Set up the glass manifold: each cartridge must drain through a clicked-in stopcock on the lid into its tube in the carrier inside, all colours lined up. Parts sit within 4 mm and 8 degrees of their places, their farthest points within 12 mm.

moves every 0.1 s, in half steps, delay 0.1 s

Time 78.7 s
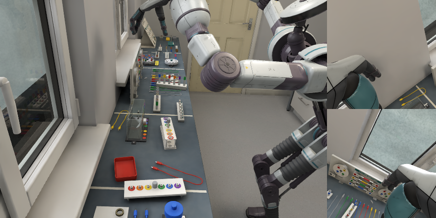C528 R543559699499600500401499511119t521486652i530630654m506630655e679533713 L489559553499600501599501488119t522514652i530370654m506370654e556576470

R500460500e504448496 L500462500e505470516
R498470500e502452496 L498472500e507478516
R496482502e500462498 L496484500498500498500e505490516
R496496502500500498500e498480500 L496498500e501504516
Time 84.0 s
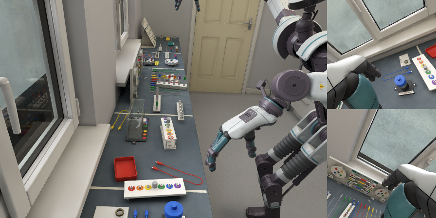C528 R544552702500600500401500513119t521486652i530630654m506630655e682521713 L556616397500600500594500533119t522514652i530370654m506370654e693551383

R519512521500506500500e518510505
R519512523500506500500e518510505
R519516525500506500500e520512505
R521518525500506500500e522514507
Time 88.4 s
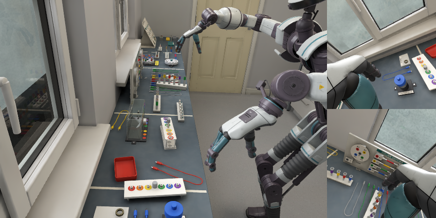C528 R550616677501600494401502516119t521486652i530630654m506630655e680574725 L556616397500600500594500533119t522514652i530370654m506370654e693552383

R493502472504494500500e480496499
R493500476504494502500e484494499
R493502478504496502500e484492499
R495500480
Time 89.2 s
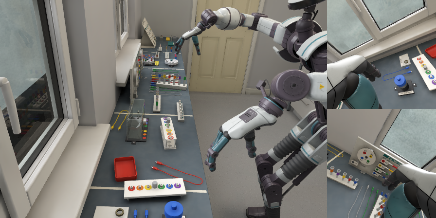C528 R548616668501600499401501511119t521486652i530630654m506630655e673572724 L556616397500600500594500533119t522514652i530370654m506370654e693552383

R498500492
Re498492500
R500500498
hold
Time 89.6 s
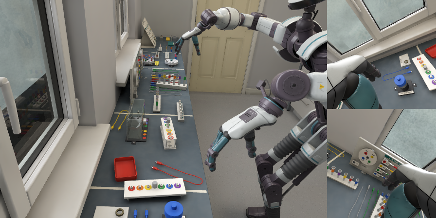C528 R547616667500600500401500510119t521486652i530630654m506630655e672571724 L556616397500600500594500533119t522514652i530370654m506370654e693552383

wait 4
Ri502500500m501500500
Ri503500500m502500500
Ri503500500m503500500
hold
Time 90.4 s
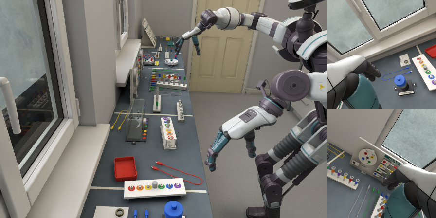C528 R547616667500600499401500510119t521486652i532629654m507630655e672571724 L556616397500600500594500533119t522514652i530370654m506370654e693552383

hold
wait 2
R492510506502490502500t500501500i500496501m500499500
R483522515500480502500t500504501i500493501m500495500
R469540527498466500500t500507501i500490500m500492500
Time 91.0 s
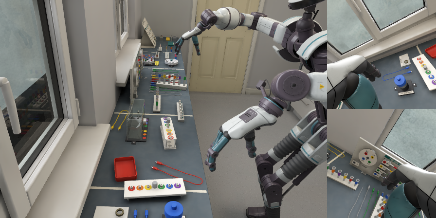C528 R547616667500600500400500508119t521487652i533628654m509630654e672571724 L556616397500600500594500533119t522514652i530370654m506370654e693552383

R459554538498454500500t500510501i500490500m500490500
R452564546498446502500t500511501i500490500m500489500
R450566546498444504500t500511500i500490500m500489500
R450566546498444504500t500510500i500490500m500489500
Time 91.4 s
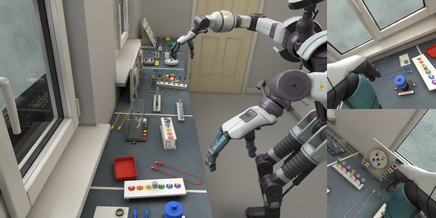C528 R539627675500600500403500477099t522498653i533615655m509619654e670573724 L556616397500600500594500533119t522514652i530370654m506370654e693552383

R452564546498444502500t500510500i501490500m500490500e446514490
R452564546500442502500t500510500i501490500m500490500e431516485
R450562546500442504500t500510500i500489500m500489500e419524479
R452558542498444504500t500510500i500489500m500489500
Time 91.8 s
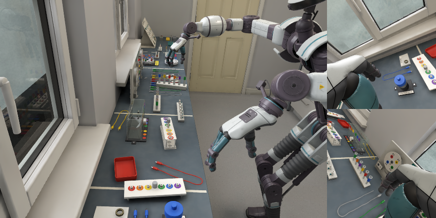C528 R529641684499600498420498440072t522510654i534601655m509605654e658577722 L556616397500600500594500533119t522514652i530370654m506370654e693552383

R463554533500450502500t500510500i500489500m500489500
R471538525500458502500t500509500i500489500m500489500
R479532519502468502500t500509500i500495500m500489500
R485528515502478500500t500510500i500495500m500495500
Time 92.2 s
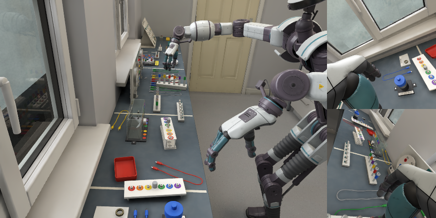C528 R520651692498600496447496415046t522523654i534587655m509591655e642583716 L555616397500600500594500533119t522514652i530370654m506370654e693552383

R492524508502488500500t500505500m500495500
R498518504500494500500t500507498i499493499m500495499
R500508500t500501500i500499500m500499500
Rt500501500i500499500m500499500
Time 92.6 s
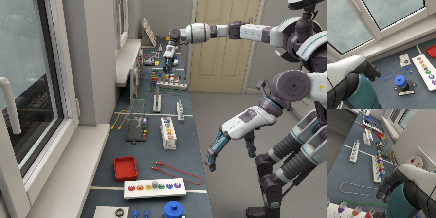C528 R518657694498600496457496410030t522532653i534581655m509582654e636586713 L555616397500600500594500533119t522514652i530370654m506370654e693552383

Rt501511498i500496499m500495498
Rt500501500i500501500m501500500
R502504502
R508516508500502500500t499495501m500503501
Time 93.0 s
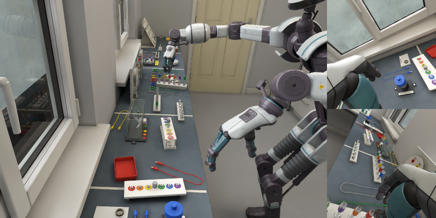C528 R518657694498600496457496410020t522538652i533578654m509579653e636586713 L556616397500600500594500533119t522514652i530370654m506370654e693552383

R512526510e508500504
R510532508500502498500i500501500
R504532504
R502538500
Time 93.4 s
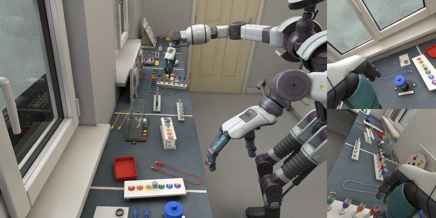C528 R520661696498600496456496410028t521534653i534582654m509582654e637587714 L556616397500600500594500533119t522514652i530370654m506370654e693552383

R500534500
R500530500
R500522500
R500510500
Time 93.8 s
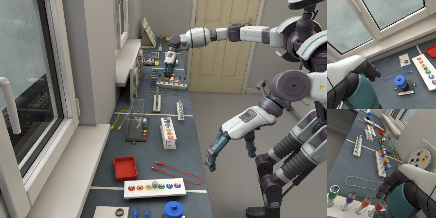C528 R520669696499600496456496410028t521534653i534582654m509582654e636590713 L556616397500600500594500533119t522514652i530370654m506370654e693552383

hold
Rt500501500i500499500m500499500
Rt500505500i500496500m500496500
hold
Rt500504500i500495500m500495500
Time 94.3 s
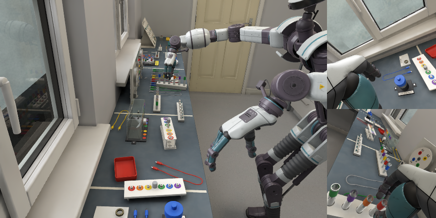C528 R520670695498600496456496410025t521535653i534581654m509581654e636590712 L556616397500600500594500533119t522514652i530370654m506370654e693552383

Rt500504500i500495500m500495500
Ri500495500m500495500
Rt500504500i500495500m500495500
Rt500504500i500495500m500495500
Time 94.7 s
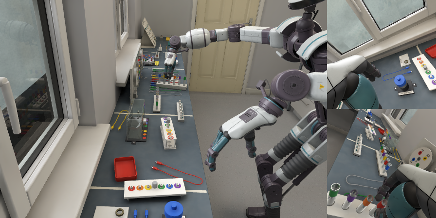C528 R520670696498600496456496410014t522541653i534575655m509574654e636590713 L556616397500600500594500533119t522514652i530370654m506370654e693552383

Rt500504500i500495500m500495500
Rt500499500i500497500m500498500
Rt500504499i499498499m500499499
Rt501510497i499497498m500497498
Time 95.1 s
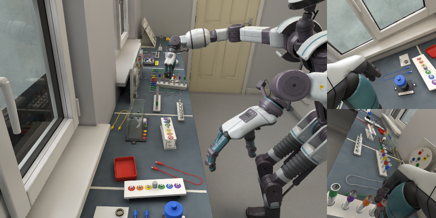C528 R520670696498600496456496410008t522542654i534570655m509570655e636590713 L556616397500600500594500533119t522514652i530370654m506370654e693552383

Rt501514496i499496498m499496498
Ri499495498m499495498
Ri499493498
Rm500494498
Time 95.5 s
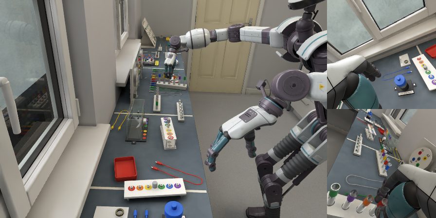C528 R520670696498600496456496410005t522545653i534570654m508570654e636590713 L556616397500600500594500533119t522514652i530370654m506370654e693552383

Ri499494498
R500498500t501511496
R500484500
R500468500
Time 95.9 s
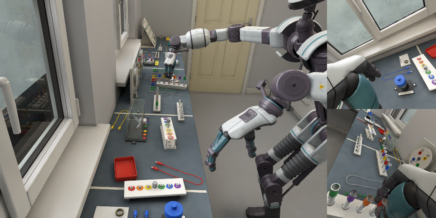C528 R520670696498600496456496410004t522545653i534570654m509569654e636590713 L556616397500600500594500533119t522514652i530370654m506370654e693552383

R500452500500502500500
R500442496500504500500e512472510
R499424478500506500500e516464511
R500412454500510500500e523464513
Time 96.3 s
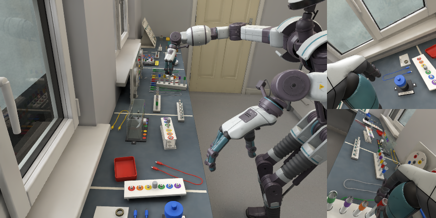C528 R520661695498600497455496411004t522545652i534570654m509569654e638587714 L556616397500600500594500533119t522514652i530370654m506370654e693552383

R499416422500514500500e520468511
R500436394500514500500e514474507
R497454378500514500500e506480504
R497470372500516500500e498484500
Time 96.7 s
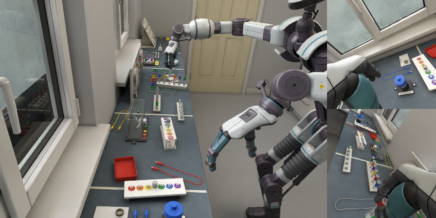C528 R520644680498600497447496415004t522545652i534570654m509569654e642580716 L556616397500600500594500533119t522514652i530370654m506370654e693552383

R497486366500514500500e486490495
R497490366498514500500e474490489
R499500366498514500500e467492485
R499498366500514502500e461490482
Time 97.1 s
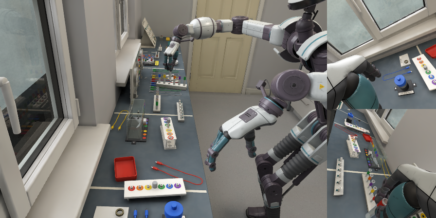C528 R519640652498600498438497422004t522545652i534570654m509569654e638577715 L556616397500600500594500533119t522514652i530370654m506370654e693552383

R499498364500514502500e451490476
R499500364498514500500e443490470
R497500366498514500500e437488465
R497496366500514502500e432488459
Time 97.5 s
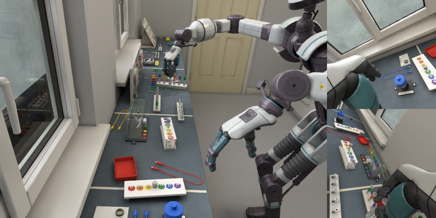C528 R519640624498600498430497428004t522545652i534570654m509569654e628575710 L556616397500600500594500533119t522514652i530370654m506370654e693552383

R499498366500516502500e428492451
R497496366500516502500e424494443
R497498366498514500500e421496437
R499502364498514500500e419500429
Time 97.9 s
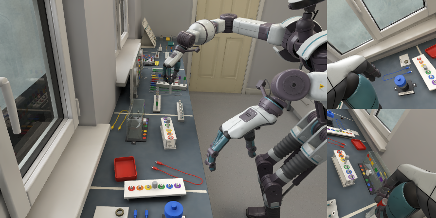C528 R518639595497600498423497436004t522545652i534570654m509569654e613572700 L556616397500600500594500533119t522514652i530370654m506370654e693552383

R499498364500514502500e419500421
R499496366500514502500e421502415
R499498366500514502500e420504405
R497498366500516502500e424504399
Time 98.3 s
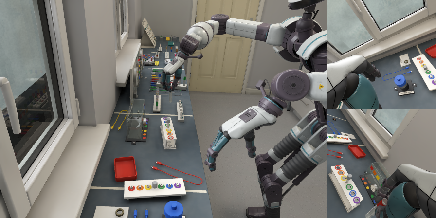C528 R517639567497600498417497444004t522545652i534570654m509569654e595572683 L556616397500600500594500533119t522514652i530370654m506370654e693552383

R497496364500514502500e428504391
R499496364500514502500e433504385
R499500370500514502500e441504384
R499498378500512502500e451502388
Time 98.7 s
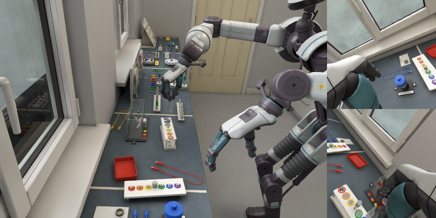C528 R517638538497600499411497454004t522545652i534570654m509569654e580573660 L556616397500600500594500533119t522514652i530370654m506370654e693552383

R498498394500512502500e462502397
R498500410500510502500e470504407
R499506430500510502500e479506427
R500514446498508502500e486510443
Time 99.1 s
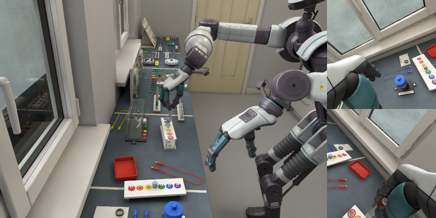C528 R516638515497600499408497462004t522545652i534570654m509569654e571573638 L556616397500600500594500533119t522514652i530370654m506370654e693552383

R501518470
R500520490500502500500
R500516502
R500506502
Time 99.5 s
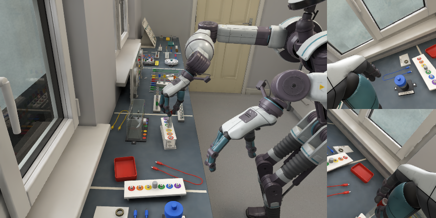C528 R516641507496600499406496465004t522545652i534570654m509569654e569575630 L556616397500600500594500533119t522514652i530370654m506370654e693552383

hold
hold
R506510500498498506500
R512522498498494510500
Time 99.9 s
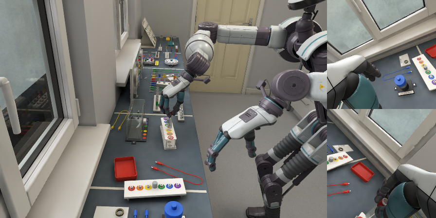C528 R516642508496600499406496465004t522545652i534570654m509569654e569576630 L556616397500600500594500533119t522514652i530370654m506370654e693552383

R512536500498494508500
R506542498
R504544498e502522498
R500536498e500514496
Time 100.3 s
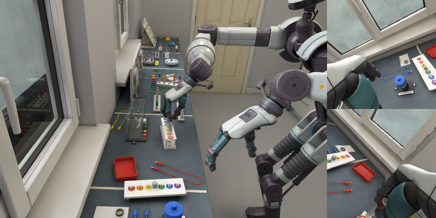C528 R518649507491600498408491463004t522545652i534570654m509569654e569581632 L556616397500600500594500533119t522514652i530370654m506370654e693552383

R500524500500500502500
R502520502
R500512500
R500514500
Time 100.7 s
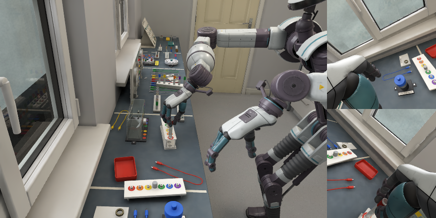C528 R518654507491600498408491463004t522545652i534570654m509569654e569584631 L556616397500600500594500533119t522514652i530370654m506370654e693552383

R500516500
R498516500
hold
R500504500
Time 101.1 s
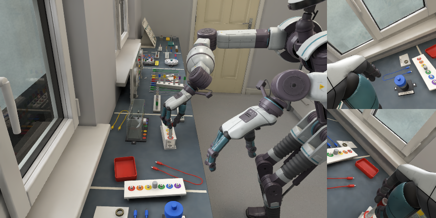C528 R518658507490600498408490463004t522545652i534570654m509569654e570586631 L556616397500600500594500533119t522514652i530370654m506370654e693552383

hold
hold
R500512500
R500526500
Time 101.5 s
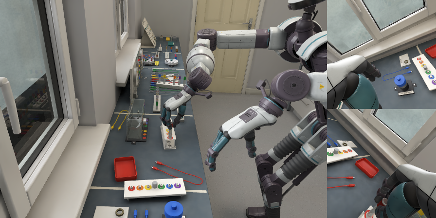C528 R518658507490600498408490463004t522545652i534570654m509569654e570586631 L556616397500600500594500533119t522514652i530370654m506370654e693552383

R500538500e502516496
R500540500
R500534500
R502528500
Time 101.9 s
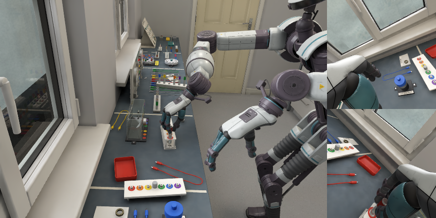C528 R518665507490600498408490463004t522545652i534570654m509569654e570590630 L556616397500600500594500533119t522514652i530370654m506370654e693552383

R500518500
R500514500
R498510500
hold
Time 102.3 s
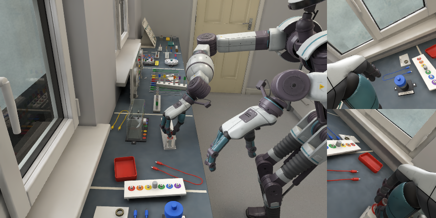C528 R518670507491600498408491463004t522545652i534570654m509569654e570593630 L556616397500600500594500533119t522514652i530370654m506370654e693552383

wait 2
Rt500505499i499497499m500497499
Rt500499500i500500501m500499500
Ri500501500m500501500
hold
Rt500500499i500501500m500502500
Rt500499500i500502500
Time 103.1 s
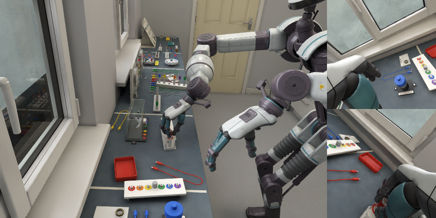C528 R518670507490600498408490463007t522543653i534571655m509570655e570593630 L556616397500600500594500533119t522514652i530370654m506370654e693552383

Rt500495500i500506500m500506500
Rt500491501i500509500m500511500
Rt500493501m500509500
Rt500497501i500503500m500504500
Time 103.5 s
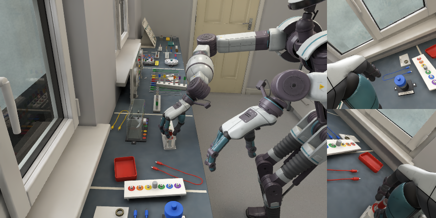C528 R518670507491600498408490463022t522537653i534578655m509579655e570594630 L556616397500600500594500533119t522514652i530370654m506370654e693552383

Rt500501500
Rm500499500
R500490500
R502474500e496478502
R500454500t500497500i499502500m500502500e496466504
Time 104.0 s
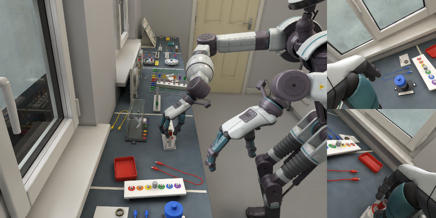C528 R518669507491600498408490463023t522536653i534580655m509580655e570593630 L556616397500600500594500533119t522514652i530370654m506370654e693552383

R500438500500498500500e496460508
R500424512500494498500i500502500e499452522
R503412534502488498500e506442546
R505422566500486498500e517444577
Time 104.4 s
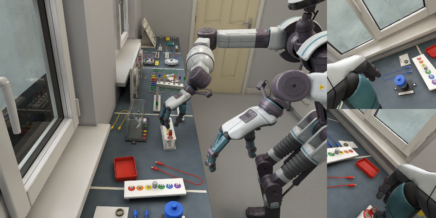C528 R518655509491600498409491460028t522534653i534582655m509582655e570585632 L556616397500600500594500533119t522514652i530370654m506370654e693552383

R506454604500486498500e532462607
R507488628500486498500e545484626
R505496636500486498500e555486628
R505504636500486496500e563488624
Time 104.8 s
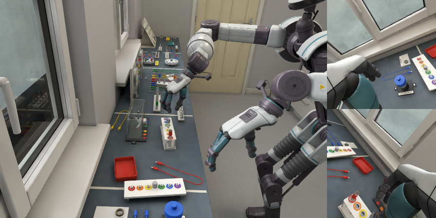C528 R520646530491600497414491451029t521533653i534582655m509582655e576577652 L556616397500600500594500533119t522514652i530370654m506370654e694552383

R505504636500486496500e569486615
R507510636502486496500e575488611
R509510634502486498500e578488603
R507508634500486498500e582486597
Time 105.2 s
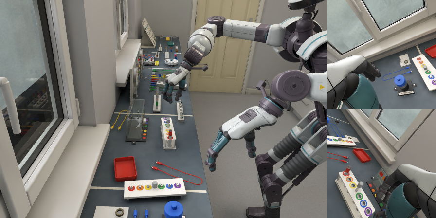C528 R521647559492600497419492442029t521533653i534582655m509582655e590574677 L556616397500600500594500533119t522514652i530370654m506370654e693552383

R507510636500486496500e582486587
R507510634500486496500e581486577
R507510634502488498500e583488571
R507508634502488498500e583492565
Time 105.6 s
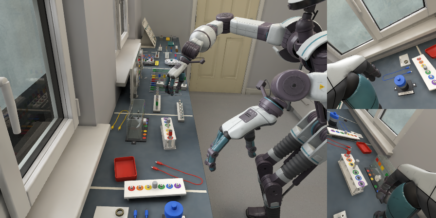C528 R523649587493600496425492434029t521533653i534582655m509582655e608572696 L556616397500600500594500533119t522514652i530370654m506370654e693552383

R509510632500486496500e580502557
R507508632500486498500e578508551
R505508632500486498500e576510545
R507512634502486496500e568518537
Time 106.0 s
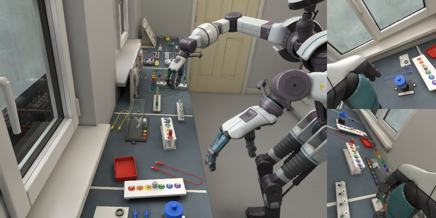C528 R525651615494600496432493427029t521533653i534582655m509582655e625571708 L556616397500600500594500533119t522514652i530370654m506370654e694552383

R505506632502486498500e563516531
R507510632502486498500e555518526
R507508630500486498500e549514520
R507508632500486498500e541512516
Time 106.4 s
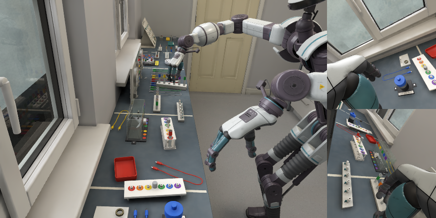C528 R526653643496600496439494421029t522533653i534582655m509582655e639575715 L556616397500600500594500533119t522514652i530370654m506370654e693552383

R505506632502486500500e535510513
R507510628502486498500e520512507
R507506620502486498500e512508504
R506508608502488498500e506506502
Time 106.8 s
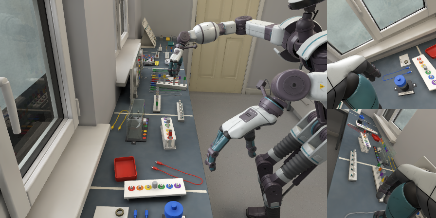C528 R528654670497600495448494415029t521533653i534582655m509582655e647578718 L556616397500600500594500533119t522514652i530370654m506370654e693552383

R504508594502490498500e500506500
R503508578502492500500e498506500
R502508562502492500500e494504498
R502512544502494498500
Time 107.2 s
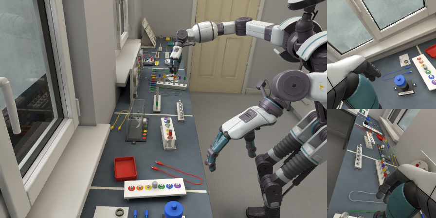C528 R529656689497600495454495411029t522533653i534582655m509582655e648579719 L556616397500600500594500533119t522514652i530370654m506370654e693552383

R499516522
R500516506502498500500
R498508500
hold
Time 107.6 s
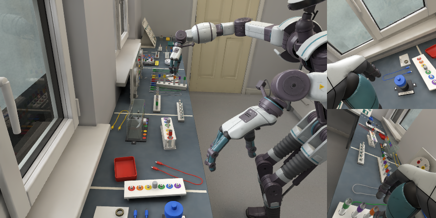C528 R530659694498600496456495410029t522533653i534582655m509582655e647581718 L556616397500600500594500533119t522514652i530370654m506370654e693552383

hold
hold
R500514500500500498500
R502528500
R502538498
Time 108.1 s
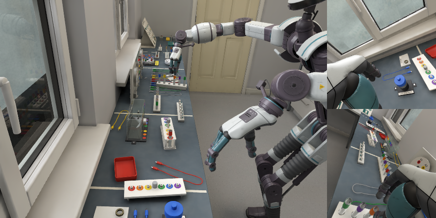C528 R530660694498600496456496410029t522533653i534582655m509582655e646581718 L556616397500600500594500533119t522514652i530370654m506370654e693552383

R500538500
R500536500
R500530502
R500518500
